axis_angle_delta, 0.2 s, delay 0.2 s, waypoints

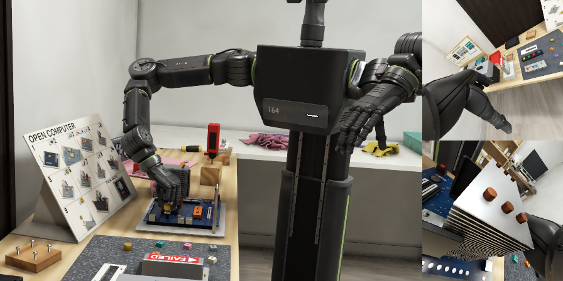R 345 -255 63, 0 1 -100, -28 96 0, 10, tips 13 23 105, 13 54 105, 6 38 59, -8 35 52, -18 34 46. L 494 294 351, 0 0 -100, -87 50 0, 81, tips 13 10 103, 18 -89 104, 3 -90 105, -11 -90 102, -24 -88 86. Base. Camera 1341 517 513, -82 -53 -20, -55 83 6

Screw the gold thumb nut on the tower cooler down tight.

right position: 0.0 0.0 0.0; rotation: 0.05 0.62 -0.78 0.7; gripper: 1.5; thumb: 0.1 -0.3 -0.1; index: 0.0 0.4 -0.1; ring: 0.0 0.0 -0.1; little: 0.1 0.0 -0.1
left position: 0.0 0.1 0.0; rotation: -0.04 -0.69 0.72 0.4
base: 0.0 0.0 0.0
